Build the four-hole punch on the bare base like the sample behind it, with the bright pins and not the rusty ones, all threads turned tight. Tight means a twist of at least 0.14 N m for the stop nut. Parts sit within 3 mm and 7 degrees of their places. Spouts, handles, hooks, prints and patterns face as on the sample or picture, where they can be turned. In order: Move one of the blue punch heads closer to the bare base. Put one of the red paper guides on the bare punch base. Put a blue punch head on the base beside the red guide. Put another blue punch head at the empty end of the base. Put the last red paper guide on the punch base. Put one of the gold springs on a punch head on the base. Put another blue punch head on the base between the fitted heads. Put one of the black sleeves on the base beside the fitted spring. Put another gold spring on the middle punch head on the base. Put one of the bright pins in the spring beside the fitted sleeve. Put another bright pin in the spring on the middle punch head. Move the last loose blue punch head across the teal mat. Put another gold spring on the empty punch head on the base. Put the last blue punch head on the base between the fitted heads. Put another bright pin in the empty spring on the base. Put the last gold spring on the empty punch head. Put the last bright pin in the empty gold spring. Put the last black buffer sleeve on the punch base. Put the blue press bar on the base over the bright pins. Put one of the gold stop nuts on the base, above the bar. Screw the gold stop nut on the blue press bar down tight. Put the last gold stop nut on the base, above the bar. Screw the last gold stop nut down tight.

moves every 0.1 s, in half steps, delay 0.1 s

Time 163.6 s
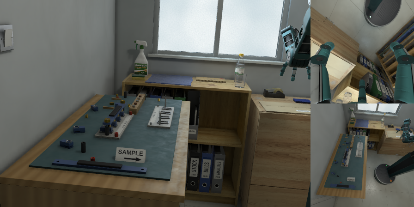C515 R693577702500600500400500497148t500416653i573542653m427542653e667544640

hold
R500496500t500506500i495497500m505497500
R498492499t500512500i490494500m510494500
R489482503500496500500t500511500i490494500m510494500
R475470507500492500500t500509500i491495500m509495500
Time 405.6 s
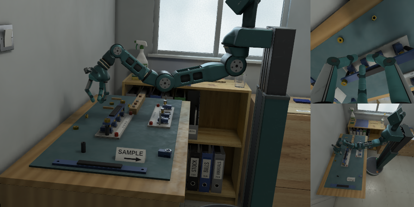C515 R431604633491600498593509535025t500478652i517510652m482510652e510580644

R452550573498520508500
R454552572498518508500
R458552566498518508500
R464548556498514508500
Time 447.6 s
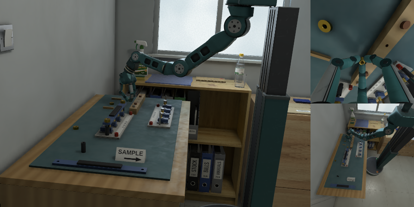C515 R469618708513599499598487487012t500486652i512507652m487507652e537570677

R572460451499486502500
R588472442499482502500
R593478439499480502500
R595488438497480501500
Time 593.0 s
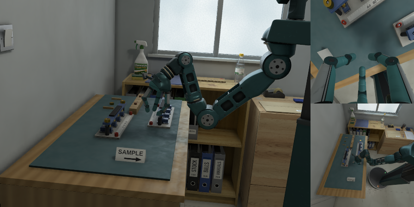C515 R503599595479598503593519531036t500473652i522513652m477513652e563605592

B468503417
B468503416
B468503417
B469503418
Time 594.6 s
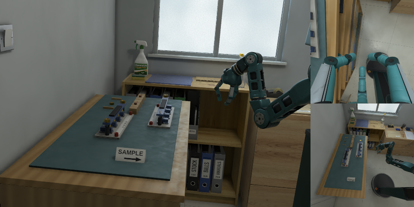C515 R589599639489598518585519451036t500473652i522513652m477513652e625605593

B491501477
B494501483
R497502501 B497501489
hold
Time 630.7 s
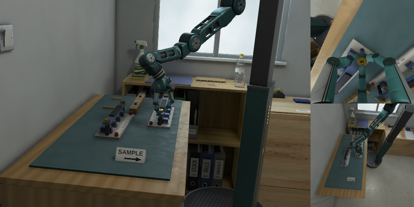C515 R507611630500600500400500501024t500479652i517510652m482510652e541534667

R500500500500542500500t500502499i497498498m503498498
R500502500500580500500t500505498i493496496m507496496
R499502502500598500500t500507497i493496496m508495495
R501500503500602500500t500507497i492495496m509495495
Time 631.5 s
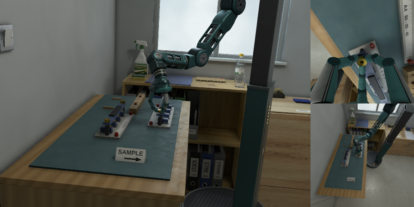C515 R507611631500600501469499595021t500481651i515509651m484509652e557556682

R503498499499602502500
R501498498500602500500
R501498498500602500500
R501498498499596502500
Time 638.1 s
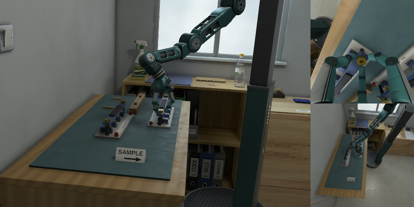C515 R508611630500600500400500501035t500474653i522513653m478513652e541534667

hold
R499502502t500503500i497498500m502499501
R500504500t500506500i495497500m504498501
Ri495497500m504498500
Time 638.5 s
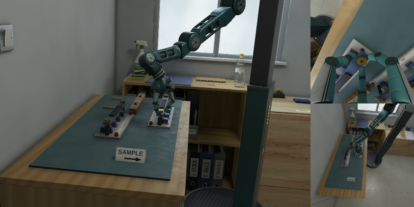C515 R508611630501600500400501501032t500476653i521512653m479512653e541533667

Rt500506500i495497500m505497500
Rt500503499i496498498m504498498
R500500500499506502500t500506497i493496496m508496496
R498500499499542502500t500509496i489494494m512493494
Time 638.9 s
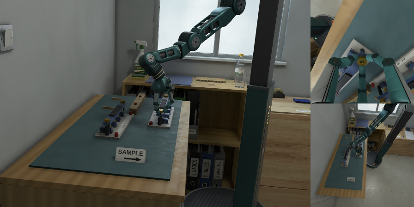C515 R508611630500600500400500501023t500480653i517510652m483510653e541534667

R498500499500580500500t500510495i489494494m512493494
R499498502500598500500i490494495
R499498502499602502500
R500498500499604502500t500509496
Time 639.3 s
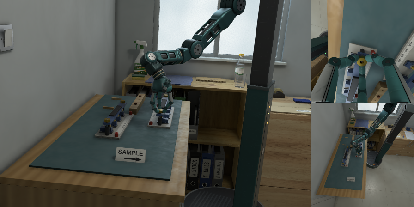C515 R507611630500600501417500556021t500481652i515509652m484509652e549548677

R500498500500602500500
R500498500500602500500
R500498500499602502500
R500498500499602502500
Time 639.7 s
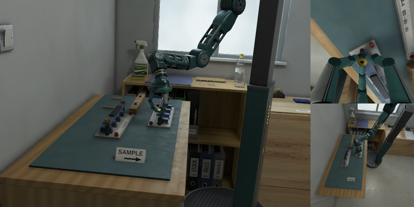C515 R507611630501600501478499598021t500481652i515509652m484509652e560558683

R500498500499602502500
R500498500499602502500
R500498500499594502500
R501498498499560502500
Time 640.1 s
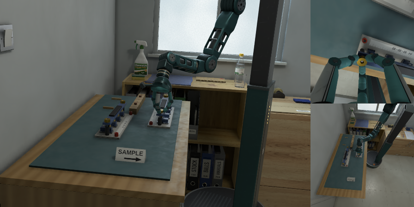C515 R508611630500600501550499586021t500481652i516509652m484509652e569563685

hold
R498498499500504500500
hold
Rt500506497i493495496m508494496
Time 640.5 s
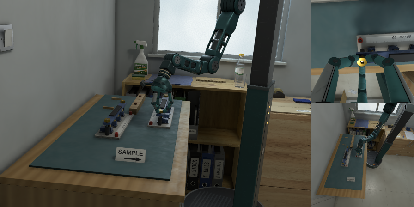C515 R507611630500600500565500576021t500482652i516509652m484509652e570563685

Rt500502499i497498499m503498499
R500496500500492500500t500499500i501500500m499500500
R500496500501458498500t500499500i501501500
R500498500501420498500t500498500i501501500m499501500
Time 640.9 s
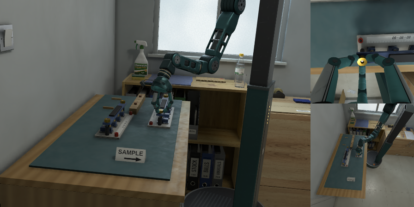C515 R508611630500600501555500583024t500480652i518510652m482510653e569563685

R499502502501400498500t500498500i501501500m498501500
R499502502498398499500t500496500i504502500m496502500
R500500500498398499500t500496500
R500500500500398500500i503502500
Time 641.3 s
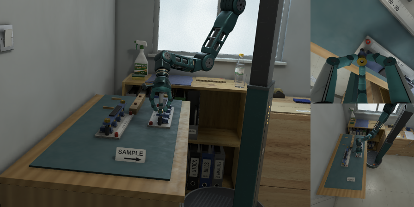C515 R508611630500600501484499599031t500476652i520512652m479512653e560559683

R498500499500398500500t500498500
R498498499501398498500
R498498499501398498500
R500500500500398500500
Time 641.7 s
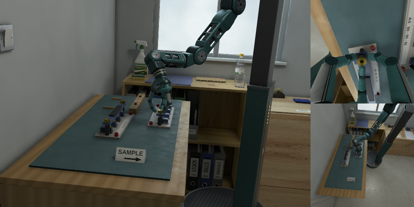C515 R507611630500600501421499561035t500474652i522513652m478513653e549548676

R500500500500398500500
R501498498501404498500
R503498499501440498500
R502498501501478498500
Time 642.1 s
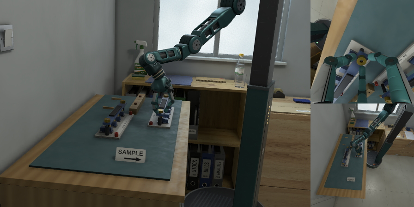C515 R507611630500600500400500502035t500474652i522513652m478513653e541534667

hold
R501500503500500500500
hold
hold
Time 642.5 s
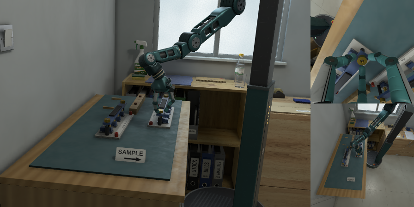C515 R508611631500600500400500501035t500474652i522513652m478513653e541534667

R501502498t500502500i498499500m503498500
Rt500504500i496498500m505497500
R498502499t500504500i496498500
Rt500504500i496498500m505497500
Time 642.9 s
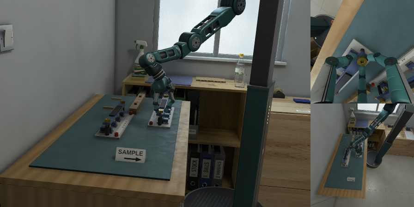C515 R508611630500600501400500501027t500478652i519511652m482511653e541533667

Rt500504500i496497500
R500500500500508500500t500504500m501499500
R500500500499542502500t500502499i497498498m504497498
R500500500499580502500t500505497i493496496m509495495
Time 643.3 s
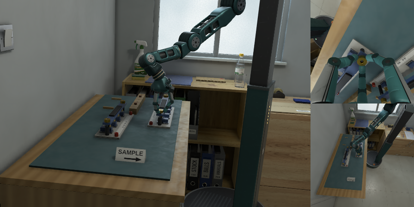C515 R507611630500600501401500513023t500479653i516509653m483510653e542537669

R499500502500598500500t500507496i492496495m511493494
R500500500498602499500
R500498500497602501500t500508497i492495496m511493494
R502498501499602502500t500509496i491495495m513492493
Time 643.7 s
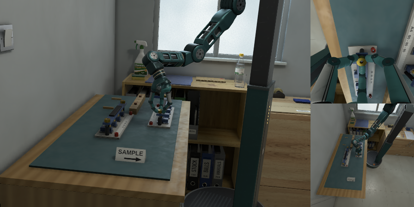C515 R507612630500600501429500570021t500480652i515509651m484509652e549548676

R500498500500602500500m512492493
R501498498500602500500
R501498498499602502500i491495496m512492494
R501498498499602502500
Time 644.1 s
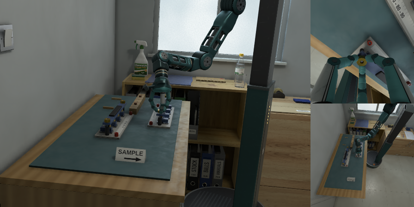C515 R507612631500600501506499600021t500481652i515509651m484509652e563560684

R501498498499602502500
R499498497499596502500
R499498497499560502500
R499498497500522500500
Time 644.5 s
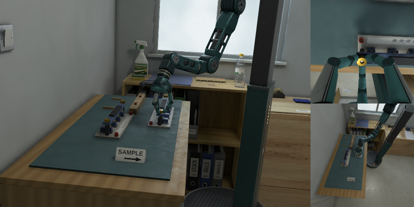C515 R508612631500600500564500577021t500481651i516509652m484509652e570563685

R498498499500504500500
Rm512492493
hold
Rt500506498i493496497m509494495
Rt500502499i497499499m503498499
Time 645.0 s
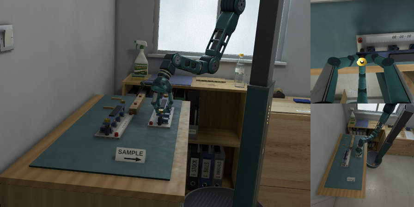C515 R508612631500600500565500576021t500481652i516509652m484509652e570563685

R499496497500492500500t500499500i501500500m499500500
R499496497501458498500t500499500m499501500
R500498500501420498500t500498500i501501500m499501500
R499502502501400498500t500497500i501501500m498501500
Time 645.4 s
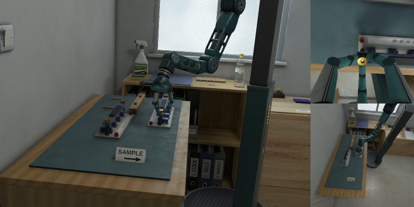C515 R508611630500600501540500591025t500479652i518510652m482510653e567562685

R499502502501396498500t500496499i503502499m497502499
R498500499500398500500t500498500m496502499
R498500499498398499500t500498501i503502500m497502500
R500500500499398497500
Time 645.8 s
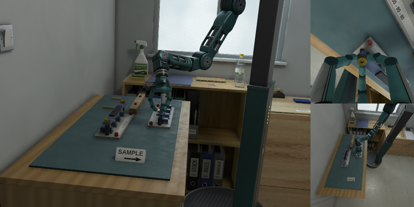C515 R507611630500600501466499594032t500476652i521512652m479512652e557556682

R500498500501398498500
R498498499500398500500t500499500
R498500499500396500500
R500500500500396500500
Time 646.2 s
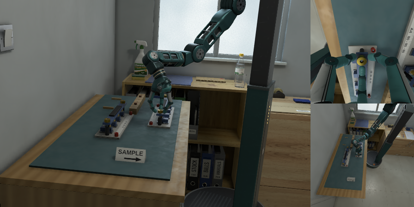C515 R507611631500600501411499545034t500474652i521512652m478513653e547545674

R503498499501404498500i501501500
R503498499501440498500
hold
hold
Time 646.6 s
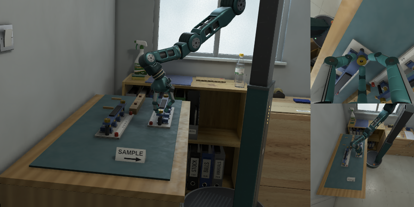C515 R507611630500600500400500501035t500474652i522513652m478513653e541534667

hold
hold
R500502500t500502500i498499500m503498500
Rt500505500i496498500m505497500
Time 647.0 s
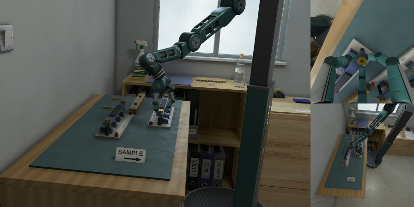C515 R507611630500600501400500501034t500475652i522513652m478512653e541534667

R500502500
Rt500505500i496498500m505497500
Rt500505500i496498500
R500500500500506500500t500499500i496498500m501500500
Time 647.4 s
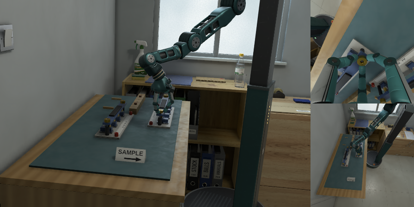C515 R507611630500600501400500501024t500480653i518510652m483510653e541533667

R498500499500542500500t500502499i499499499m503498498
R498500499499580502500t500506497i495497497m508495496
R500500500499598502500t500509497i492496496m511494495
R502500501498602499500t500510496i492495496m511493495
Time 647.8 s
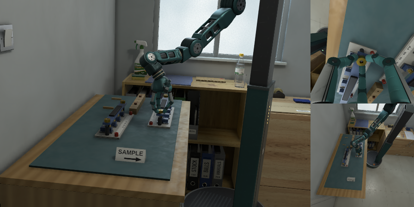C515 R507611630500600501412499547021t500480652i516509651m484509652e547545674

R500500500498602499500t500510496i491495496m512493494
R500500500500602500500m513493493
R501498498499602502500
R501498498499602502500
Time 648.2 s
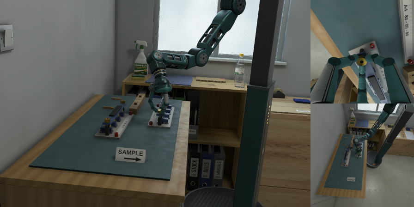C515 R507611631500600501469499595021t500480652i515509651m484509652e557556682

R501500498499602502500
R501500498500602500500
R501498498500602500500
R499498497499594502500
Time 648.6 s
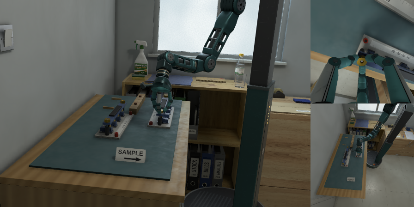C515 R508611631501600500542499591021t500481652i515509651m484509652e567562685

R499498497499560502500
R499498497499524502500
hold
hold
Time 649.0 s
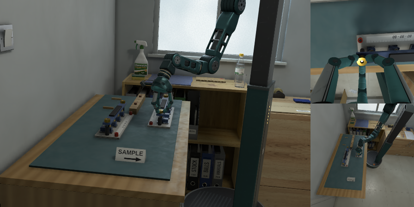C515 R508611631500600499566501576021t500481652i516509652m484509652e570564685

Rt500507497i493496497m509495496
R499496497503492499500t500502499i498498499m503498499
R498496499503456499500t500499500i501500500m499500500
R498498499501418498500t500499500
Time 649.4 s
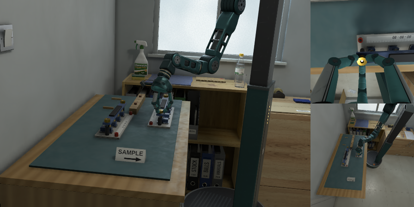C515 R508611630500600500555500583023t500480652i517510652m483510653e569563685

R497500501500400500500t500498500i501501500m499501500
R497500501500398500500t500497500i501501500m498501500
R500500500500398500500t500495500i504502500m495503499
R500500500501398498500
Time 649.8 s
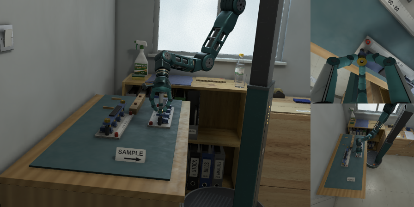C515 R508611630499600501484499599029t500476652i519511652m481511653e560558683

R498500499501398498500i503502500
R498500499499398497500m499501500
R500500500499398497500
R500498500500398500500
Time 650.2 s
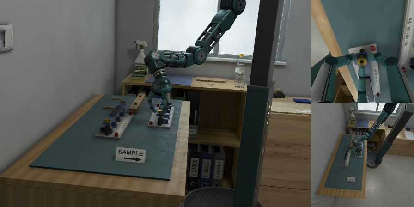C515 R507611631500600500421500561035t500474652i522513652m478513652e549548676

R501498498500398500500
R501498498500404500500
R502498501501440498500
R502500501501478498500
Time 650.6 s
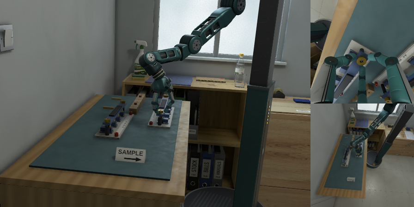C515 R507611630500600500400500502035t500474652i522513652m478513652e541534667

hold
hold
Rt500503500i498499500m502499500
R500502500t500505500i496498500m504498500
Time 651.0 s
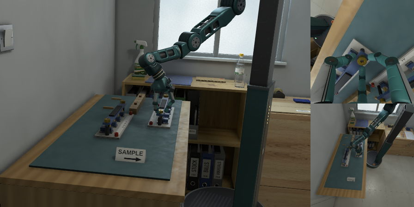C515 R508611630500600500400500501034t500475652i522512652m478513652e541533667

Rt500505500
Rt500505500i496498500m504498500
Rt500505500i496498500m504498500
R500500500500506500500t500501500m504498500
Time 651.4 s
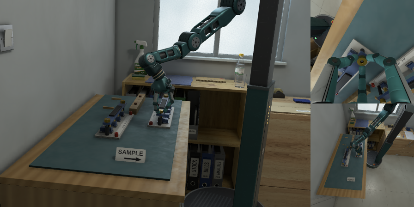C515 R508611630500600500400500501024t500480653i517510652m482510652e541533667

R498500499499542502500t500503499i498499499m502499499
R497502501499580502500t500506497i493496497m506496497
R499502502500598500500t500510495i490494494m510494494
R499500502500602500500t500511495i489494494m511494494
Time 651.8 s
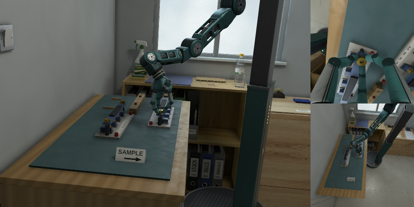C515 R507612630500600501412500547021t500481653i515509652m484510652e546544674

R500500500500604500500
R500498500499602502500i491494495m510494495
R502498501499602502500
R502500501499602502500
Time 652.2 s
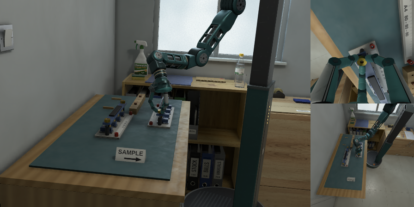C515 R507612630500600501469499595021t500481652i515509651m484509652e558556682

R500500500500602500500
R500498500500602500500
R500498500499602502500
R501498498499594502500
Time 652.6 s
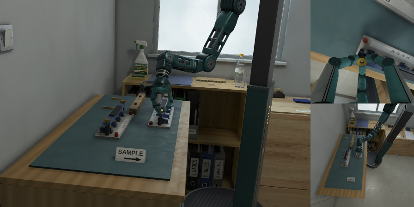C515 R507612631501600501542499591021t500481652i515509651m484509652e567562685

R501498498499560502500
hold
R499498497500504500500
hold
